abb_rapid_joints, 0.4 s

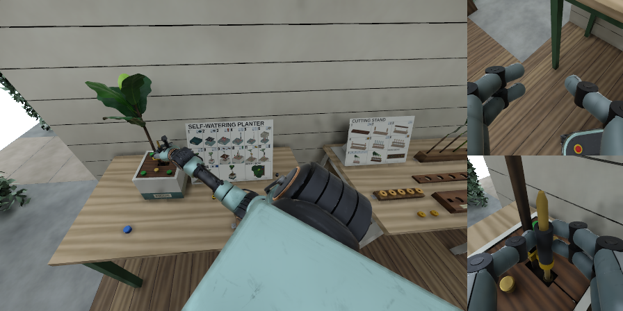R joints 18 15 87 3 -38 102, 723 -370 1069, 92 -15 -37, -15 -99 1, 12, tips 0 -16 145, 12 13 146, -12 14 146. L joints -57 10 137 1 -29 88, 307 243 955, 78 -6 -63, -17 -98 -11, 42, tips 0 30 146, 12 -29 147, -12 -29 146. Torso joints 833. Base. Head -56 43. Camera 97 -68 1601, 41 -60 -69, -83 -56 0
T_ROB_R: MoveAbsJ [18.4,15.4,86.9,2.6,-37.7,102.1], vmax, fine, tool0;
T_ROB_R: g_MoveTo 12.2;
T_ROB_R: Set_thumb [0.0,-15.9,145.3];
T_ROB_R: Set_index [11.5,13.1,146.2];
T_ROB_R: Set_middle [-11.5,13.7,146.2];
T_ROB_L: MoveAbsJ [-56.9,10.4,137.2,0.8,-29.0,88.3], vmax, fine, tool0;
T_ROB_L: g_MoveTo 41.8;
T_ROB_L: Set_thumb [0.0,29.7,145.6];
T_ROB_L: Set_index [11.5,-29.4,146.7];
T_ROB_L: Set_middle [-11.5,-28.9,146.4];
Set_torso [832.6];
Set_base [0.0,0.0,0.0];
Set_head [-55.6,43.4];

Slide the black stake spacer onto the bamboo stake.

T_ROB_R: MoveAbsJ [18.1,15.4,87.3,2.6,-37.9,102.2], vmax, fine, tool0;
T_ROB_R: g_MoveTo 19.5;
T_ROB_R: Set_thumb [0.0,-20.2,145.7];
T_ROB_R: Set_index [11.5,17.0,146.5];
T_ROB_R: Set_middle [-11.5,18.0,146.6];
T_ROB_L: g_MoveTo 42.1;
T_ROB_L: Set_thumb [0.0,30.0,145.7];
T_ROB_L: Set_index [11.5,-29.7,147.0];
T_ROB_L: Set_middle [-11.5,-28.7,146.3];
Set_base [0.3,-0.1,0.0];
